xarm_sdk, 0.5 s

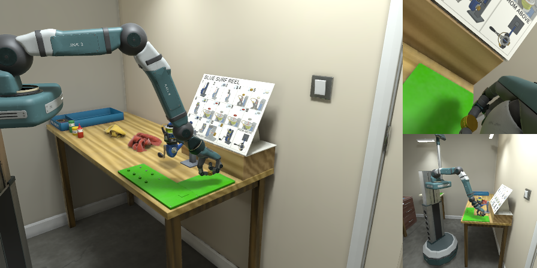R 663 132 850, 1 0 -100, 98 19 0, 8, tips 18 31 106, 18 62 108, 7 45 63. Base. Camera 419 -990 1391, 17 94 -30, 98 -18 0
arm.set_servo_cartesian([663.3, 131.5, 850.2, 179.7, 0.2, 101.1])
arm.set_gripper_position(70)
arm.move_thumb(18.0, 30.6, 106.4)
arm.move_index(18.0, 62.2, 107.9)
arm.move_middle(6.7, 44.8, 63.1)
base.move(0.0, 0.0, 0.0)

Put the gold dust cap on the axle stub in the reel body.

arm.set_servo_cartesian([595.9, 159.2, 950.4, 180.3, 0.3, 105.2])
arm.set_gripper_position(0)
arm.move_thumb(18.0, 34.3, 104.3)
arm.move_index(18.9, 56.3, 105.8)
arm.move_middle(6.7, 44.8, 62.9)
